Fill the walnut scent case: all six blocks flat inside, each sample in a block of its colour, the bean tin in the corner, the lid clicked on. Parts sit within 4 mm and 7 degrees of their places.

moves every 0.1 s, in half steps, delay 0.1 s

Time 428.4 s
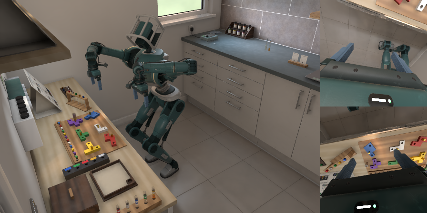C531 R383690648500600499558500418110e372646722 L463690587499600500442499582110e537643600

hold
L500498500
R500502500e497496500 L500492500e500492500
Re496492502 L500484500e500484500
Re494488500 L500478500e500478500
Re493486502 L500474500e500472500
Re493480502 L500468500e500466500
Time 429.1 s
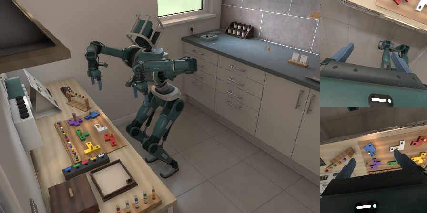C531 R383690648500600499558500418110e372645722 L463687587499600500442499582110e537640600

Re493478502 L500464500e500462500
Re492478501 L500460500e500462500
Re492478501 L500460500e500460500
Re493478499 L500460500e500460500
Re493478499 L500462500e500460500
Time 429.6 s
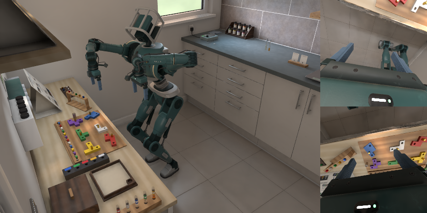C531 R383690648500600499558500418110e370639722 L463678587499600500442499582110e537630600

R502500501e494480500 L500464500e500464500
Re494482500 L500470500e500468500
R500500500e496486499 L500474500e500474500
Re497488500 L500480500e500480500
R500498500 L500488500e500488500
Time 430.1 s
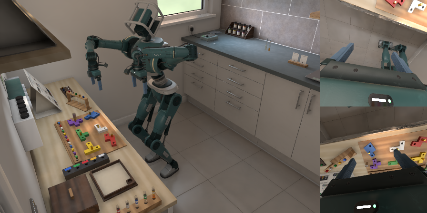C531 R383690648500600499557500418110e368634722 L463668587499600500442499582110e537620600

L500494500
hold
R500500500
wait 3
B501503502
B503506504
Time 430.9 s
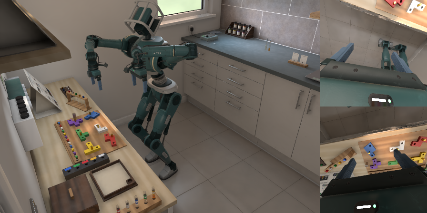C531 R383690648500600499558500418110e368633722 L463666587499600500442499582110e537619600

B505509507
B507512509
B508516511
B509519513
B510521515
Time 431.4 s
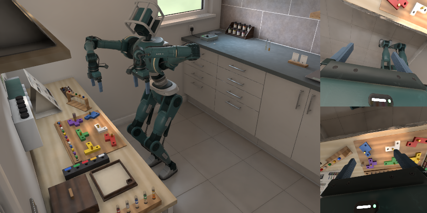C531 R386690640500600499560499420110e369633713 L467666581499600500440499580110e541619596

B512523517
B513526518
B514529520
B515531522
B516533523
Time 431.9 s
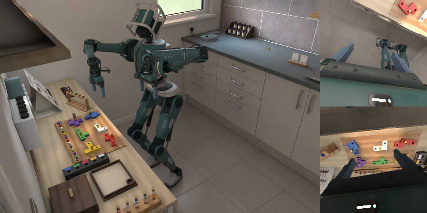C531 R394690619500600499565499424110e372633692 L478666566499600500435499576110e551619586

B517534524
B517536525
B518537527
B518539528
B519540528
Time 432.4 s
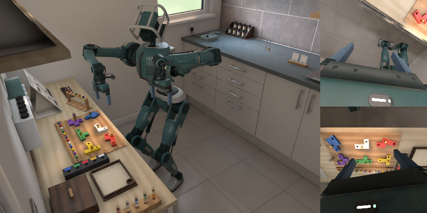C531 R407690591500600499572500430110e378633661 L496666546499600500428499570110e566619572

B520540528
B520540529
B519540529
B519540528
B519540528
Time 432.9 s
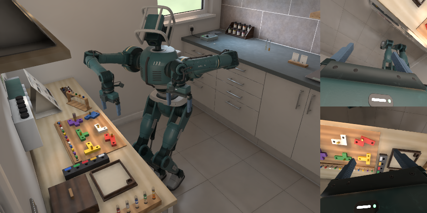C531 R425690560500600499579500438110e389633627 L518666525499600500421499562110e585619559

B519540528
B519539527
B518537526
B517535526
B517534525
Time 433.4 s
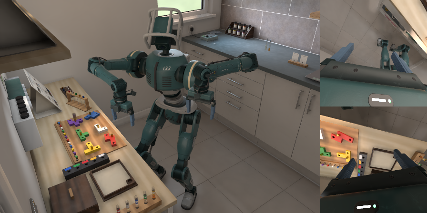C531 R445690532500600499585500447110e403633595 L542666507499600500415499553110e605619548

B516532523
B515530521
B514528520
B513526518
B511523516
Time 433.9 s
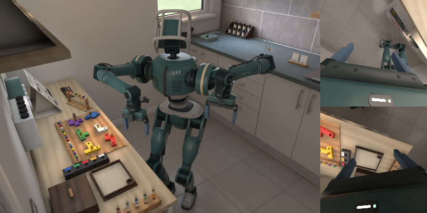C531 R464690512500600499589500454110e416633570 L562666495499600500411499546110e622619540

B510520514
B509518513
B507515511
B506512508
B504508506
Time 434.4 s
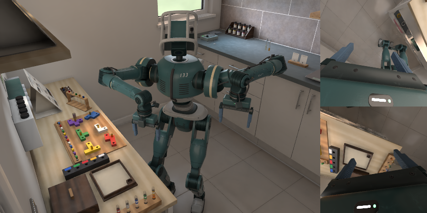C531 R477690499500600500591500459110e426633556 L576666487499600500409499541110e633619536

B503505504
hold
hold
hold
hold
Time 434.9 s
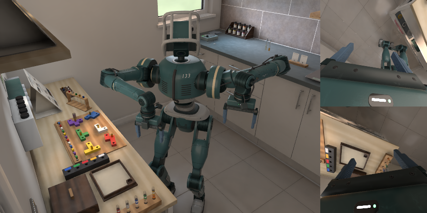C531 R480690497500600499592500460110e428633552 L579666486499600500408499540110e635619535

hold
R496506505500502500500
R488514516500504500500
R470532538500508500500
R453554560500514500500
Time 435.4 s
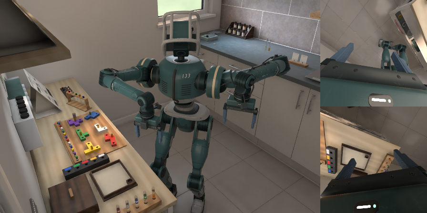C531 R478692499500600499591499458110e426634553 L579666486499600500408499540110e635619535

R438572581500518500500
R430582593500520500460
R426588600501522498460
R426586600501522498460e431534588
R426574600502522501460e440530594
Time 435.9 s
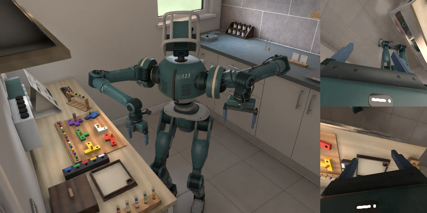C531 R460713522501600499582499442093e407642570 L579666486499600500408499540110e635619535

R426560600502524501460e448524603
R425540599501524498460
R425520599501522498460
R426506597502522501464
R424500596502522501500
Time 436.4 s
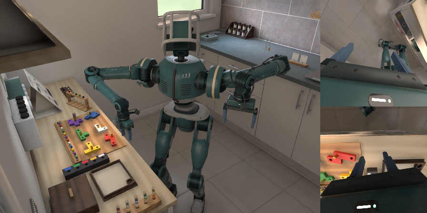C531 R439725549501600499568499426048e393648601 L579666486499600500408499540110e635619535

R424498596502522501500
R425500599502522501500
R423500598502522501500
R423498598502522501500e561536646
R422500596502524501500e573538632
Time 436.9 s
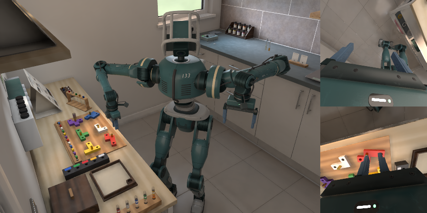C531 R419725575500600499551499414025e398655643 L579666486499600500408499540110e635619535

R422500596502524501500e580538612
R420500598502522501500
R422500599502522501500
R421500601503522500500e569512560
R419500599503522500500e560512547
